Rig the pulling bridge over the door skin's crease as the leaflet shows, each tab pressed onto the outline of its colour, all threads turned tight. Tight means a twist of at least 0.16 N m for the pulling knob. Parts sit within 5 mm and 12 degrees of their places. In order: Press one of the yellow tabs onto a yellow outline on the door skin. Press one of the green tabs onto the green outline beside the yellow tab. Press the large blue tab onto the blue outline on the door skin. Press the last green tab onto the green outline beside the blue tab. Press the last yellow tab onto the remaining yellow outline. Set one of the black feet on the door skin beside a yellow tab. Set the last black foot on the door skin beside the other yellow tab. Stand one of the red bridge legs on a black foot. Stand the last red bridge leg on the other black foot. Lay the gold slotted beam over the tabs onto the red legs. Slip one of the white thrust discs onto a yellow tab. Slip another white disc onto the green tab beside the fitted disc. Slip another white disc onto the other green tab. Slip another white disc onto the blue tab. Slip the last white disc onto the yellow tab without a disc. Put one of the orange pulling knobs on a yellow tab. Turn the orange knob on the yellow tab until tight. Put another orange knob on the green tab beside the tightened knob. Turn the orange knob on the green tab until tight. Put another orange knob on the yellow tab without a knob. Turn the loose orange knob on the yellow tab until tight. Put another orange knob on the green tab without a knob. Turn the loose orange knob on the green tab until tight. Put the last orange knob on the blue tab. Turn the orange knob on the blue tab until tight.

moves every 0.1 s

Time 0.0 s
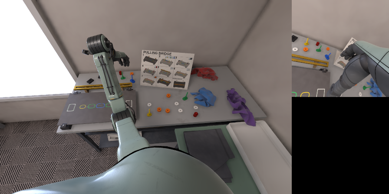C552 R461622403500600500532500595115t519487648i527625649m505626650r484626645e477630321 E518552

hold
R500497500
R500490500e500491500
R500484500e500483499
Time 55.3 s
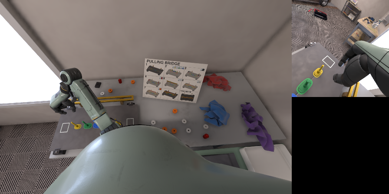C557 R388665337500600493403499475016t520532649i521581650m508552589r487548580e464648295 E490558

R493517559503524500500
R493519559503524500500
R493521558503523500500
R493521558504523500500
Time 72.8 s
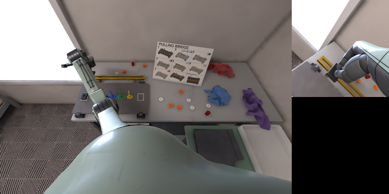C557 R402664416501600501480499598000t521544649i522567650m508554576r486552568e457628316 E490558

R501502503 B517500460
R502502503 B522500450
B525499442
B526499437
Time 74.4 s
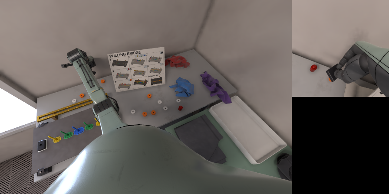C557 R402665415501600501480499598000t521544648i522567650m508554576r486552568e458628316 E490558

hold
hold
hold
B500500500 E507498
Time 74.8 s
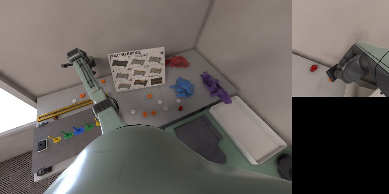C557 R403665415501600501480499598000t521544648i522567650m508554576r486552568e458628316 E490558

E528493
E555487
E573483
E570483
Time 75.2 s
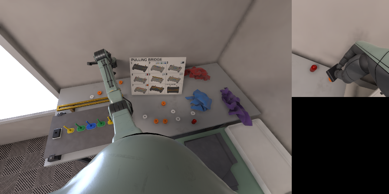C555 R438665430501600501499499600000t521544648i522567650m508554576r486552568e474629323 E501555

E547489
hold
hold
hold
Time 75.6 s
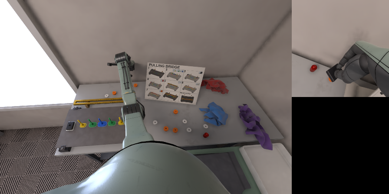C553 R470666438501600500515499599000t521544648i522567650m508554576r486552568e488629326 E510553

hold
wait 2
R501500491500498500500
R503500481500497500500
R505500470500495500500
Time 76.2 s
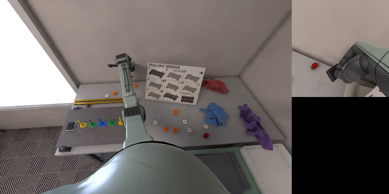C553 R471666434501600501513499599000t521544648i522567650m508554576r486552568e489633322 E510553

R505499461500493500500
R506500454499492500500
R507500450499491501500
R508500447499490501500
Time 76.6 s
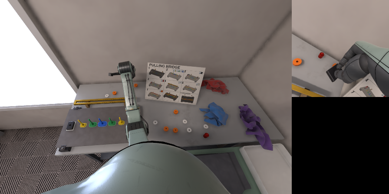C553 R473665415500600502501498600000t521544648i522567650m508554576r486552568e493647308 E510553

R509501443498490500500
R509501439498489500500
R508502437498488500500
R508503437498489500500
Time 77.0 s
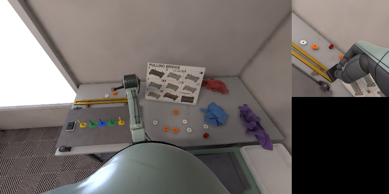C553 R476665388500600502484498599000t521544648i522567650m508554576r486552568e498659289 E510553

R509505438498489501500
R509508439498488501500
R508513441498489500500
R507519447498491500500
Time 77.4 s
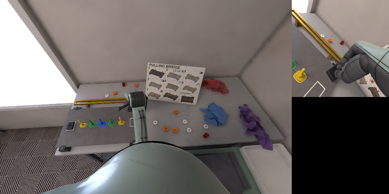C553 R480669361499600502468498595000t521544648i522567650m508554576r486552568e503666266 E510553

R505526461498493500500
R503530477498495500500
R502527490
R501520498
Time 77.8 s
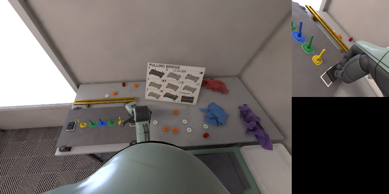C553 R482681349499600500460499592000t521544648i522567650m508554576r486552568e505667250 E510553

R500509500
hold
hold
R500500500
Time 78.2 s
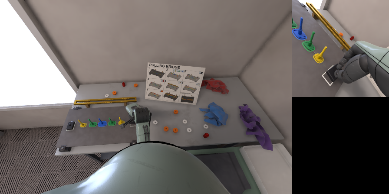C553 R482683349499600500460500592000t521544648i522567650m508554576r486552568e506667248 E510553

R500502500500498500500
R500506501500493500500
R501509501500490499500
R501511500
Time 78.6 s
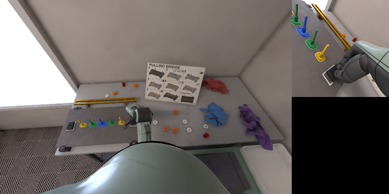C553 R482685349500600500452500588000t521544648i522567650m508554576r486552568e506667249 E510553

R500511500
R500509500
R500506500
Rt499510497i501487495
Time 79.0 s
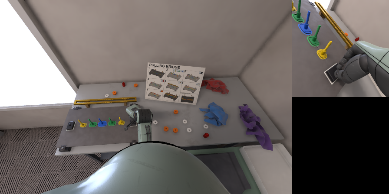C553 R482689349500600500451500587000t521544648i522567650m508554576r486552568e506667247 E510553

R500501500
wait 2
Rt500508498i501492498
Rt500502500i500498500
Rt500499500i500501500
hold
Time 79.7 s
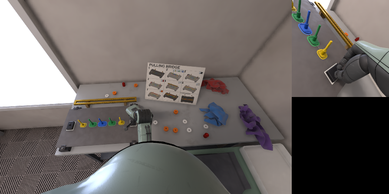C553 R482689349500600500451500587000t520542649i522568651m508554575r486552568e506667247 E510553

Rt500499499i500501499
hold
Rt500496500i499504500
Rt500492500i499510500m500499505r500498504
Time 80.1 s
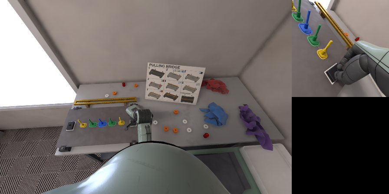C553 R482690349500600500451500587002t520540648i522569650m508554575r486552568e506667247 E510553

Rt500493500i498512500r501497507
Rt500497500i499511500m500499509r501497508
Ri500503500m500500505r500499507
Ri500498500m499501505r500500505
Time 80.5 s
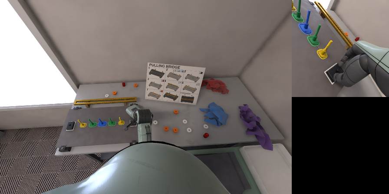C553 R482690349500600500451500587014t520534648i520581650m508553584r487549576e506667247 E510553

Rm500500503r500500503
Ri500497500m500500503
Rm500500503
hold
Rm500500502r500500501
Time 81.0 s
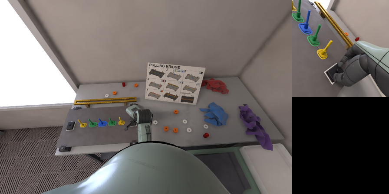C553 R482690349500600500451500587012t520534648i521578650m508553589r487549580e506667247 E510553

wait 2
R500499500
R500496500
R500488500
R502480500t500497500i500504500
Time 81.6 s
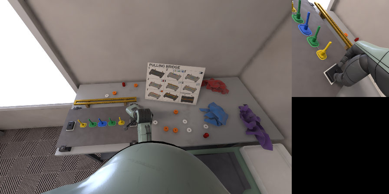C553 R482688349500600500451500587012t520534648i521578650m508553589r487549580e506667248 E510553

R509473499t500493500i499507500
R519473496500501500500t500490500i499510500
R535479494500502500500
R548487491499503500500
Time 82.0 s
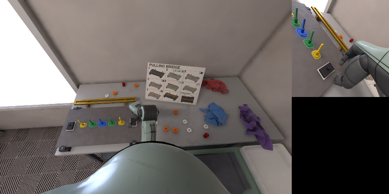C553 R491676348500600501453499588025t520525648i520587650m508553589r487549580e506667252 E510553

R554494490499504500500
R555499490499504500500
R555502490499504499500
R555504490499504499500
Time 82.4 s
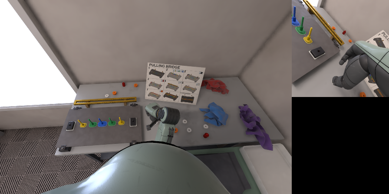C553 R512675344499600501457499590027t519524648i520588650m508553589r487549580e507667252 E510553

R557505490499505499500
R558506490500505499500
R559507490500504499500
R560507489499504499500
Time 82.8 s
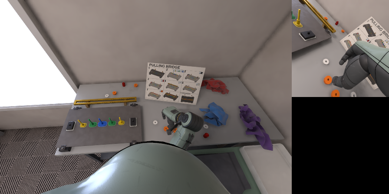C553 R540677338499600501464498593027t519524648i520588650m508553589r487549580e511667255 E510553

R561507489499505499500
R561508489499505499500
R561509489499505499500
R561509489499505498500
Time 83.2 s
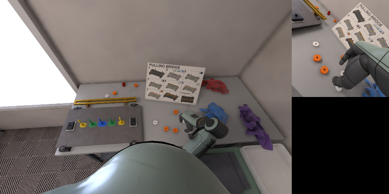C553 R564680334499600501470499595027t519524648i520588650m508553589r487549580e522665260 E510553

R561509489499504498500
R561509490499504499500
R557508490500505499500
R551507491500504499500
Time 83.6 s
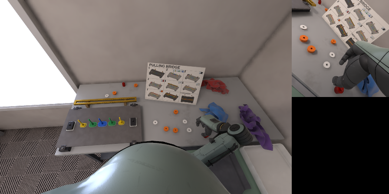C553 R593684328499600500477499597027t519524648i520588650m508553589r487549580e536662264 E510553

R539505493500503499500
R526503495
R514502497
R505501499500501499500
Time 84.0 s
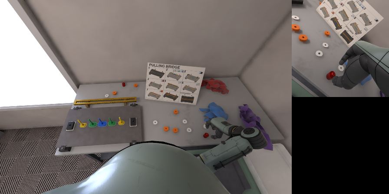C553 R606686326499600501480499598027t519524648i520588650m508553589r487549580e544659265 E510553

hold
hold
R500510501499500499500
R500520501t500502500i500499500
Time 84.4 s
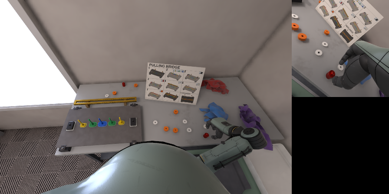C553 R607688326500600500481500598027t519524648i520588650m508553589r487549580e543659265 E510553

R499526500t500505500i500496500
R500527500
R500522500t500504500i500496500
R500515500t500503500i500496500
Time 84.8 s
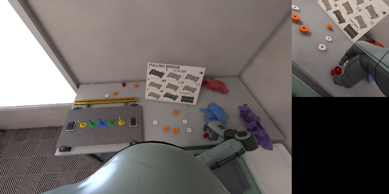C553 R607699326500600500481500598021t520529648i520585650m508553589r487549580e541660264 E510553

R500507500t500503500i500496500
Rt500503500i501496500
Rt500503500i501496500
Rt500503500i501496500
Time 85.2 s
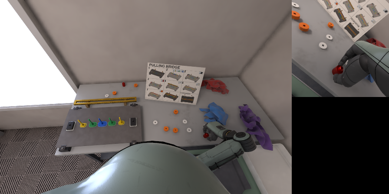C553 R607701326500600500481500598015t520532648i521580650m508553589r487549580e540660263 E510553

Rt500503500i500496500
Rt500504500i500496500
Rt500502499i500498499
Rt500507498i501492498m500500498r500500497
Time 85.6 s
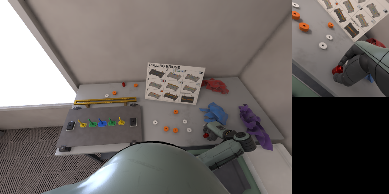C553 R607701326500600500481500598012t520534648i521578650m508553589r487549580e540660263 E510553

Rt501513496i502487496m500500496r500500496
R500494500t501514496i502486496
R499487500t501514496m500500496r500500496
R500478500m500500496
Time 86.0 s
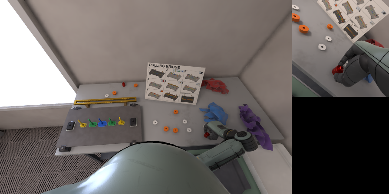C553 R606697326500600500481500598010t519535648i521576650m508553584r487549575e540660264 E510553

R498471501t502513497i502486496m500500496r500500497
R490469504500499500500m500500496r500501497
R479471509500497500500
R465475514500495500500t502514497m500500496r500501497
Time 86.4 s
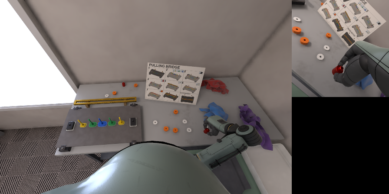C553 R600684329501600500478500597011t519535648i521576650m508553580r487550571e541660265 E510553

R453480518500493500500
R447485519500492501500m500500497r500501497
R444488519500491501500
R444491518500491501500
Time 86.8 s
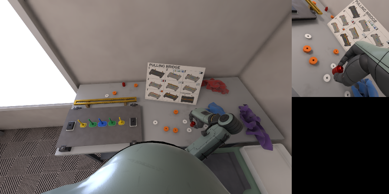C553 R579677336502600500467500594011t519535648i521576650m509553577r487551568e532662266 E510553

R443492517500491502500m500501499r500501499
R443493516500491502500
R442493515500491501500
R442493513500491501500
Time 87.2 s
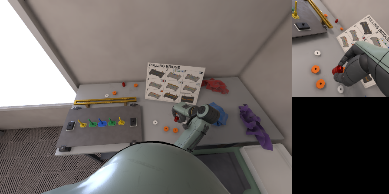C553 R550673344501600500453501588011t519535648i521576650m509554576r487552568e523664267 E510553

R441493511500491501500
R441493510500491501500
R441493508500491502500
R441494506500491502500
